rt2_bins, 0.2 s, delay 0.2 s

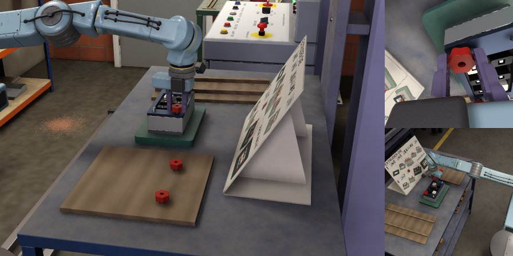R 786 38 98, 0 0 -100, -99 15 0, 29. Base. Camera 1025 -1158 615, -16 89 -43, 98 18 0

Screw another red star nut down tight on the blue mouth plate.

0 125 124 128 126 129 45 254 128 128 128
